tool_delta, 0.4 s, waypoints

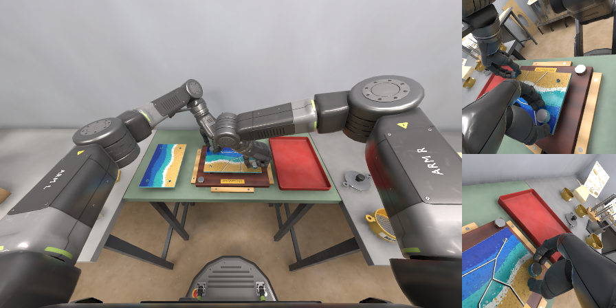R 90 458 357, 0 100 0, 97 0 26, 31, tips 15 24 125, 24 70 125, 7 70 126, -10 40 66, -21 39 59. L -78 458 443, 0 100 0, -74 0 67, 31, tips 15 -24 125, 23 -70 125, 6 -70 125, -10 -40 66, -21 -39 59. Base. Head 0 46. Camera 527, 0 75 66, 100 0 0

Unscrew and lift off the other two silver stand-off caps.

R500502501500500500499t500500500i500500500m500500500r500500500l500500500 L500500500500500500499t500500500i500500501r500500500l500500500 B500500500
